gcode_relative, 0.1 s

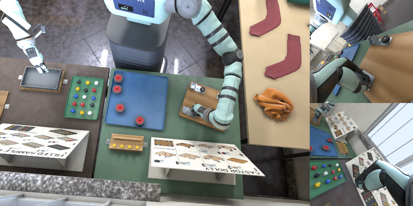R 470 -298 219, 14 10 -98, 81 57 17, 0, tips 12 34 104, 18 42 105, 4 41 105. L 439 401 41, 0 -1 -100, 49 87 -1, 11, tips 13 -23 105, 13 -57 105, 6 -36 55. Base. Camera 794 206 1065, -33 -2 -94, -22 97 6

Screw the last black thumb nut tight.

T2 G91 G1 X0.4 Y0.1 Z0.2 A-0.1 B0.0 C-0.3 S12.3
T2 M100 (thumb) 0.0 1.5 0.0
T2 M100 (index) -0.2 -1.6 0.0
